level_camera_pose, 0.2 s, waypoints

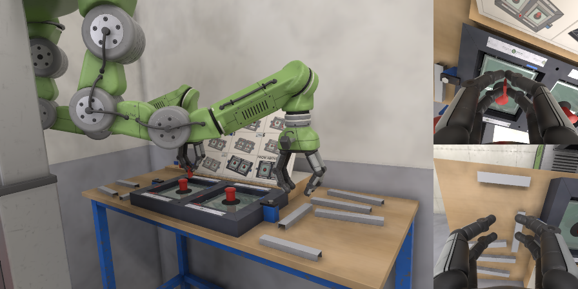R 186 230 703, 0 100 0, -84 0 55, 32, tips 18 -24 147, 18 24 146, -18 24 147, -18 -24 147. L -106 250 1075, 0 100 1, 93 1 -37, 0, tips 18 4 146, 18 -9 146, -18 -10 147, -18 8 147. Base. Camera 351, -1 16 99, 100 7 0
R546558426500600500416500555032t500500500i500500500m500500500r500500500 L474562519500600501593501463000t500500500i500500500m500500500r500500500 B500500500

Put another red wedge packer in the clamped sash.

R546557426500600500416500555031t500500501 L478562504500600500585500447000t500498499i500503499m500507497r500492497
